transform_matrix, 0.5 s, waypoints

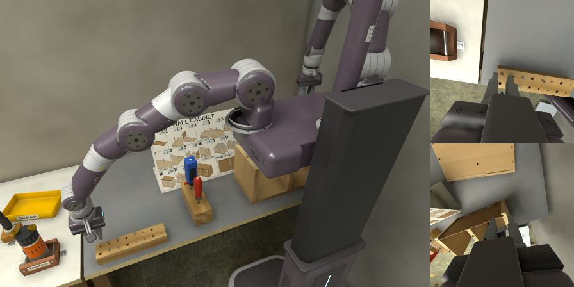R 380 -269 1123, -1 0 -100, -20 -98 0, 26. L 163 687 895, 15 0 -99, 1 -100 0, 20. Base. Camera -510 503 1659, 77 -29 -57, -36 -93 -2
right matrix: 0.980 -0.199 -0.005 0.380 -0.199 -0.980 0.001 -0.269 -0.005 0.000 -1.000 1.123; gripper: 0.026
left matrix: 0.989 0.010 0.149 0.163 0.010 -1.000 0.002 0.687 0.149 -0.001 -0.989 0.895; gripper: 0.020
base: 0.000 0.000 0.000

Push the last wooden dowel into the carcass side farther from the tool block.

right matrix: 0.980 -0.199 -0.006 0.381 -0.199 -0.980 0.001 -0.269 -0.006 0.000 -1.000 1.123
left matrix: 0.989 0.010 0.149 0.164 0.009 -1.000 0.004 0.687 0.149 -0.002 -0.989 0.856
